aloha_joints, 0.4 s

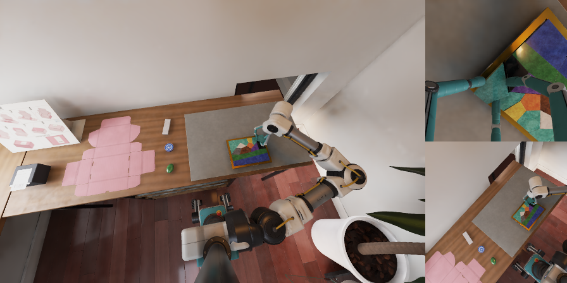R joints 107 77 -84 124 99 -100 -56, 493 -383 905, 0 0 -100, -24 97 0, 38, tips 0 -27 199, 20 12 199, -22 13 199. Torso joints 227. Base. Camera 175 -20 1725, 40 -6 -92, -17 -99 -1
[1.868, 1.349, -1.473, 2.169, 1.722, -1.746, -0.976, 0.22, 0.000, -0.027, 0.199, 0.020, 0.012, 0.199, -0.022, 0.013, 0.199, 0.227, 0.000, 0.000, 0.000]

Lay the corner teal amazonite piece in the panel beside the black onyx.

[1.857, 1.342, -1.478, 2.164, 1.726, -1.744, -0.974, 0.13, 0.000, -0.010, 0.194, 0.003, 0.000, 0.193, -0.004, -0.002, 0.192, 0.227, 0.000, 0.000, 0.000]
